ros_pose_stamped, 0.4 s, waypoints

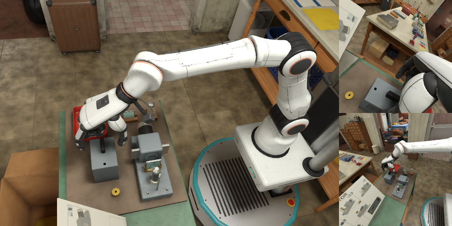R 770 4 165, 3 8 -100, 100 -3 3, 63, tips 21 9 176, 21 124 178, 9 62 105, -14 57 91, -31 56 83. Base. Camera 760 455 893, -25 -57 -78, -96 26 11
pose: {position: {x: 0.7705, y: 0.0037, z: 0.1650}, orientation: {x: -0.717, y: -0.696, z: -0.037, w: 0.017}}
gripper: {position: 0.0628}
thumb: {thumb_x: 0.0212, thumb_y: 0.0089, thumb_z: 0.1764}
index: {index_x: 0.0208, index_y: 0.1239, index_z: 0.1778}
middle: {middle_x: 0.0089, middle_y: 0.0621, middle_z: 0.1046}
ring: {ring_x: -0.0139, ring_y: 0.0573, ring_z: 0.0907}
little: {little_x: -0.0308, little_y: 0.0560, little_z: 0.0828}
base: {forward: 0.0000, left: 0.0000, turn_left: 0.000}

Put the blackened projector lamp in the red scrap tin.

pose: {position: {x: 0.7702, y: 0.0040, z: 0.1771}, orientation: {x: -0.716, y: -0.696, z: -0.036, w: 0.018}}
gripper: {position: 0.0631}
thumb: {thumb_x: 0.0213, thumb_y: 0.0085, thumb_z: 0.1764}
index: {index_x: 0.0208, index_y: 0.1243, index_z: 0.1778}
middle: {middle_x: 0.0089, middle_y: 0.0621, middle_z: 0.1054}
ring: {ring_x: -0.0139, ring_y: 0.0573, ring_z: 0.0936}
little: {little_x: -0.0298, little_y: 0.0558, little_z: 0.0844}
base: {forward: 0.0002, left: 0.0000, turn_left: 0.000}
